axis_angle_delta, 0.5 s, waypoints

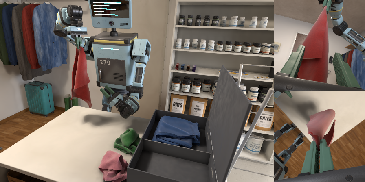R 466 -34 1323, 5 9 -99, 90 -43 1, 4. L 476 142 1073, 0 -75 66, -100 1 1, 53. Base. Camera 1453 667 1467, -90 -28 -35, -31 95 4

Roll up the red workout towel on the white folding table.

right position: 0.0 0.1 0.0; rotation: 0.02 0.00 -1.00 21.3; gripper: 0.0
left position: 0.1 -1.1 0.1; rotation: -1.00 -0.01 -0.09 5.7; gripper: 4.9
base: 0.0 0.0 0.0
